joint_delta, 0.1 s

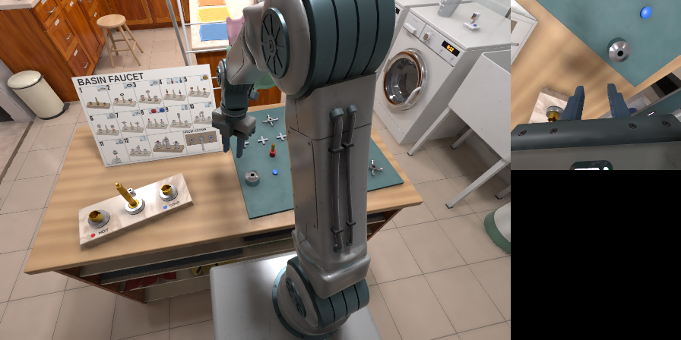R joints -12 18 -1 113 10 56 45, 461 114 154, -15 12 -98, -64 -77 0, 34. Torso joints 539. Base. Camera -4 136 682, 58 -11 -80, -19 -98 0

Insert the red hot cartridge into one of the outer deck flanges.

R518507464500487467539500 B500500500
